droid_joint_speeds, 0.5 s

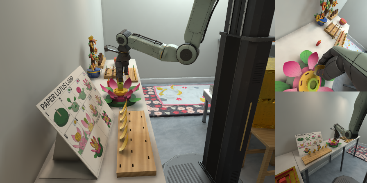R joints 33 5 101 -16 -94 58, 449 -278 109, 5 30 -95, -5 -95 -30, 5, tips 20 45 149, 30 69 150, 8 69 150, -14 52 68. Torso joints 734. Base. Camera 572 877 517, -18 -91 -38, -98 20 0

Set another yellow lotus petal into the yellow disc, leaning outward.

[0.02, 0.07, 0.24, -0.01, -0.30, -0.10, 0.85, 0.000, -0.004, 0.000, 0.000, 0.004, 0.000, 0.000, 0.004, 0.000, 0.000, -0.004, 0.015, 0.000, 0.000, 0.000, 0.000]
